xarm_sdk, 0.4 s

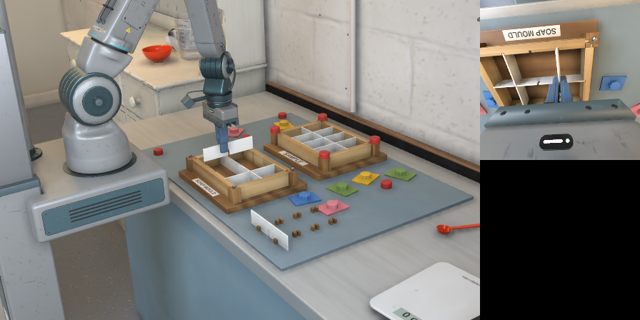R 412 65 97, 1 0 -100, 1 100 0, 2. Base. Camera -344 -1343 742, 46 80 -39, 85 -52 -5
arm.set_servo_cartesian([412.5, 64.7, 97.3, -180.0, 0.5, 179.3])
arm.set_gripper_position(16)
base.move(0.0, 0.0, 0.0)

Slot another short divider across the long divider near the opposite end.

arm.set_servo_cartesian([415.2, 65.2, 91.2, -180.0, 0.5, 179.3])
arm.set_gripper_position(0)
